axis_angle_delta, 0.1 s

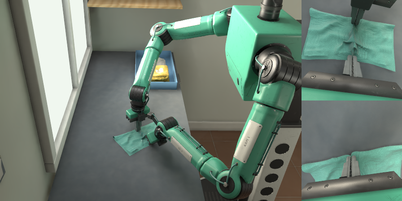R 534 -111 794, 0 0 -100, -87 -49 0, 2. L 465 -6 798, 27 -48 -83, -86 -51 1, 2. Base. Camera 542 1113 1782, -5 -83 -55, -100 3 3

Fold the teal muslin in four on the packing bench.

right position: 0.1 -0.1 1.8; rotation: 0.55 0.47 0.69 2.3; gripper: 0.0
left position: 0.2 -0.1 1.6; rotation: 0.88 0.45 0.16 4.7; gripper: 0.0
base: 0.0 0.0 0.0
